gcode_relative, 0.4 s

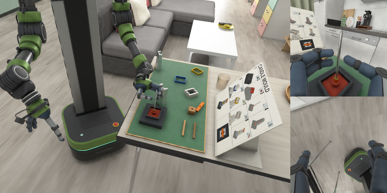R 600 -289 860, 13 -1 -99, -75 -66 -9, 126, tips 0 -75 146, 12 74 147, -12 74 147. L 610 187 890, 100 8 -1, 8 -100 1, 19, tips 0 18 130, 12 -18 131, -12 -18 131. Base. Camera 1228 -200 1518, -67 36 -65, 43 90 6

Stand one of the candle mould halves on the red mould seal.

T2 G91 G1 X-24.4 Y-1.9 Z7.6 A0.0 B0.0 C0.0 S27.8
T2 M100 (thumb) 0.0 3.5 -0.1
T2 M100 (index) 0.0 -3.3 0.0
T2 M100 (middle) 0.0 -3.3 0.0
